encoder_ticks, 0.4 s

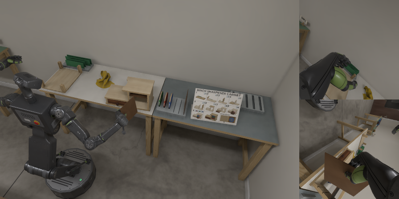R joints -36 52 82 89 -70 100 36, 258 -619 216, 87 -18 -46, 4 96 -29, 0, tips 15 39 123, 21 53 125, 4 51 125, -12 49 121, -27 51 108. L joints -7 69 62 123 83 -69 90, 398 406 460, 67 -69 -26, -72 -70 -2, 60, tips 15 -10 124, 21 -85 126, 4 -84 126, -13 -85 122, -28 -87 109. Torso joints 460. Base. Camera -750 -1118 1528, 67 19 -71, 28 -96 1
1638,2639,2985,3058,1246,3180,2460,0,15,39,123,21,53,125,4,51,125,-12,49,121,-27,51,108,1963,2832,2756,3443,2995,1259,3072,60,15,-10,124,21,-85,126,4,-84,126,-13,-85,122,-28,-87,109,460,0,0,2048

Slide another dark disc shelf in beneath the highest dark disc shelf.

1620,2670,2965,3092,1160,3165,2340,0,12,67,109,19,32,114,5,44,120,-12,47,119,-27,50,108,1963,2832,2756,3443,2995,1259,3072,60,15,-10,124,21,-85,126,4,-85,126,-13,-85,122,-28,-87,109,460,0,0,2048
